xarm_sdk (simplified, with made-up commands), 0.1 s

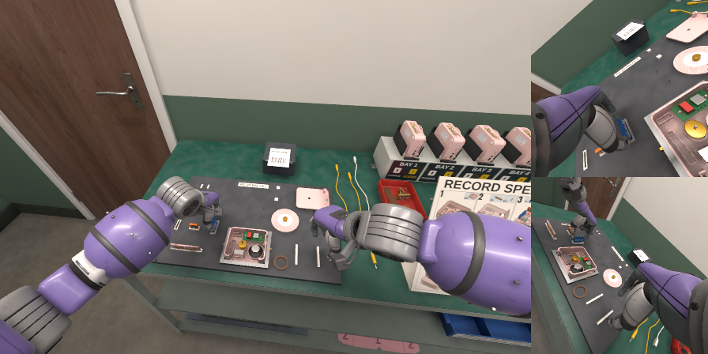R 388 -103 135, 1 0 -100, 89 45 0, 26, tips 15 18 125, 15 75 125, 6 44 74, -10 40 66. L 485 193 45, -11 0 -99, -99 4 11, 20, tips 15 -22 124, 15 -72 125, 7 -44 67, -10 -40 60. Base. Head 5 45. Camera 104 7 622, 71 6 -70, 8 -100 0
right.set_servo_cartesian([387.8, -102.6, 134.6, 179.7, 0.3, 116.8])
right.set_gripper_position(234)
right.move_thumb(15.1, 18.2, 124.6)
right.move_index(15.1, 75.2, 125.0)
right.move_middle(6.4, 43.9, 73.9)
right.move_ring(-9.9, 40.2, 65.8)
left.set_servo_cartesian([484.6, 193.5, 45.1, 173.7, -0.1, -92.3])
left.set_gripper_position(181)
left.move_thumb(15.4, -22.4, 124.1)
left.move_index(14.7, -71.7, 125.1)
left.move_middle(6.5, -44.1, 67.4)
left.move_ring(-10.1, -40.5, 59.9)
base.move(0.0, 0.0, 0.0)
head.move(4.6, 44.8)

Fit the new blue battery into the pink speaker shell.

right.set_gripper_position(238)
right.move_thumb(15.2, 17.7, 124.8)
right.move_index(15.1, 75.1, 125.0)
right.move_middle(5.7, 44.1, 73.4)
right.move_ring(-9.9, 40.3, 65.1)
left.set_servo_cartesian([484.2, 192.4, 65.6, 173.7, -0.1, -92.3])
left.set_gripper_position(49)
left.move_thumb(17.2, -44.0, 118.2)
left.move_index(18.1, -50.9, 119.8)
left.move_middle(6.5, -44.1, 64.8)
left.move_ring(-10.1, -40.9, 58.3)
base.move(-0.1, -0.2, 0.0)
